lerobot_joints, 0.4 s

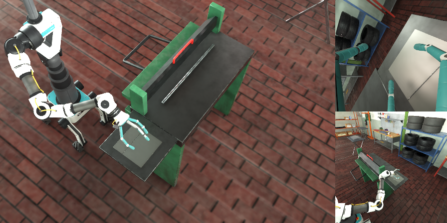R joints 65 23 -63 84 18 -64 -125, 882 -93 996, 84 5 -55, -55 -3 -84, 126, tips 0 -70 199, 60 35 200, -60 35 200. Torso joints 328. Base. Camera 1444 -663 2746, -28 40 -87, 77 63 4
{"j1.pos": 65.2, "j2.pos": 23.2, "j3.pos": -62.9, "j4.pos": 84.3, "j5.pos": 17.9, "j6.pos": -64.4, "j7.pos": -124.8, "grip.pos": 72, "thumb_x.pos": 0.0, "thumb_y.pos": -69.8, "thumb_z.pos": 199.2, "index_x.pos": 59.8, "index_y.pos": 34.8, "index_z.pos": 199.5, "middle_x.pos": -60.2, "middle_y.pos": 34.8, "middle_z.pos": 199.5, "t1.pos": 327.9, "forward.pos": 0.0, "left.pos": 0.0, "turn_left.pos": 0.0}

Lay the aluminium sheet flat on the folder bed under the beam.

{"j1.pos": 70.6, "j2.pos": 12.8, "j3.pos": -65.3, "j4.pos": 55.4, "j5.pos": 20.2, "j6.pos": -47.0, "j7.pos": -130.2, "grip.pos": 72, "thumb_x.pos": 0.0, "thumb_y.pos": -70.7, "thumb_z.pos": 199.5, "index_x.pos": 60.8, "index_y.pos": 35.2, "index_z.pos": 199.5, "middle_x.pos": -60.2, "middle_y.pos": 34.9, "middle_z.pos": 199.4, "t1.pos": 328.1, "forward.pos": 0.0, "left.pos": 0.0, "turn_left.pos": 0.0}
